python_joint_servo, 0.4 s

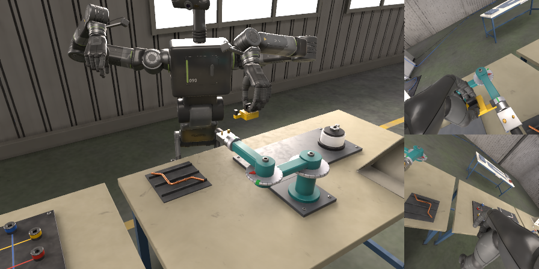R joints 36 101 10 120 103 -90 31, 311 -391 383, 0 1 -100, 100 0 0, 43, tips 15 5 123, 15 81 115, 6 44 75, -10 40 67, -22 39 60. L joints 111 33 -86 99 71 -90 93, 534 107 322, 9 -21 -97, -91 -42 1, 21, tips 15 -30 124, 21 -65 125, 4 -66 125, -12 -61 122, -28 -63 109. Torso joints 316. Base. Camera 1459 -149 731, -87 9 -48, 11 99 -1
right.servo_j([0.625, 1.762, 0.172, 2.093, 1.802, -1.579, 0.547])
right.gripper.move(0.043)
right.move_thumb(0.015, 0.005, 0.123)
right.move_index(0.015, 0.081, 0.115)
right.move_middle(0.006, 0.044, 0.075)
right.move_ring(-0.010, 0.040, 0.067)
right.move_little(-0.022, 0.039, 0.060)
left.servo_j([1.935, 0.581, -1.504, 1.720, 1.245, -1.571, 1.619])
left.gripper.move(0.021)
left.move_thumb(0.015, -0.030, 0.124)
left.move_index(0.021, -0.065, 0.125)
left.move_middle(0.004, -0.066, 0.125)
left.move_ring(-0.012, -0.061, 0.122)
left.move_little(-0.028, -0.063, 0.109)
torso.move(0.316)
base.move(0.000, 0.000, 0.000)

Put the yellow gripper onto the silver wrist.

right.servo_j([0.678, 1.376, 0.264, 2.190, 1.569, -1.904, 0.595])
right.gripper.move(0.018)
right.move_thumb(0.017, 0.024, 0.106)
right.move_index(0.017, 0.068, 0.107)
right.move_little(-0.021, 0.039, 0.061)
left.servo_j([1.912, 0.518, -1.519, 1.737, 1.208, -1.579, 1.709])
left.gripper.move(0.006)
left.move_thumb(0.017, -0.046, 0.118)
left.move_index(0.020, -0.054, 0.122)
left.move_middle(0.004, -0.060, 0.123)
base.move(0.000, 0.000, 0.001)
